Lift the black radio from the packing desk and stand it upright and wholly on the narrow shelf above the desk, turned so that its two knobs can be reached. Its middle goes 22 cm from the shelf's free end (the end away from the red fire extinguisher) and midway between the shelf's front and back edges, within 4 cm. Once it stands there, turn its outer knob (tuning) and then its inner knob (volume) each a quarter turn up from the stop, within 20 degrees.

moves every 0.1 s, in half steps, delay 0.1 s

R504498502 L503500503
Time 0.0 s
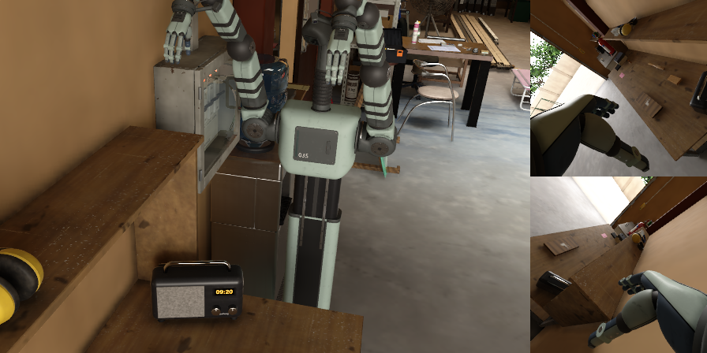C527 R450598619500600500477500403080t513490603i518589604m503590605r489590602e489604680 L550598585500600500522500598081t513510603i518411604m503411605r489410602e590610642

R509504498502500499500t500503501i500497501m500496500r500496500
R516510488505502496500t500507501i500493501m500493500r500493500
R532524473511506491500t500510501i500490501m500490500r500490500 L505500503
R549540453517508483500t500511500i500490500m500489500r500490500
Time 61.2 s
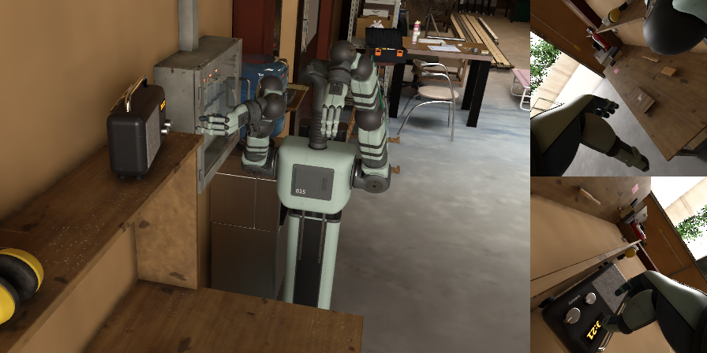C527 R469629569400500505495511401025t513513605i512566606m505537562r492534555e506655645 L550633585500600500522500598081t513510603i518411604m503411605r489410602e590644642

done
